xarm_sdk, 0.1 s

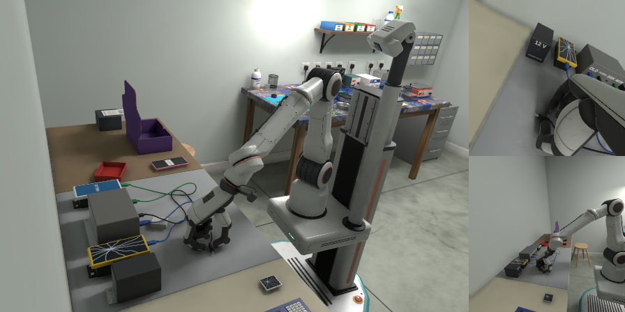R 560 213 0, -11 12 -99, 98 -16 -13, 7, tips 24 46 155, 25 87 156, 9 61 105, -14 57 94, -30 55 84. Base. Camera 868 1002 727, -38 -82 -44, -92 38 8
arm.set_servo_cartesian([559.7, 213.4, -0.2, -172.7, -5.8, 79.7])
arm.set_gripper_position(44)
arm.move_thumb(23.8, 46.0, 154.7)
arm.move_index(25.0, 87.2, 156.5)
arm.move_middle(9.0, 61.4, 104.9)
arm.move_ring(-13.9, 57.2, 93.6)
arm.move_little(-30.1, 55.2, 84.5)
base.move(0.0, 0.0, 0.0)

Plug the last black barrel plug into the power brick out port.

arm.set_servo_cartesian([558.9, 213.6, -1.2, -172.5, -5.8, 79.8])
arm.set_gripper_position(2)
arm.move_thumb(24.8, 50.9, 154.7)
arm.move_index(26.0, 82.2, 156.5)
arm.move_middle(8.9, 61.5, 105.1)
arm.move_ring(-14.0, 57.3, 93.6)
arm.move_little(-29.8, 55.1, 84.5)
base.move(0.2, 0.0, 0.0)
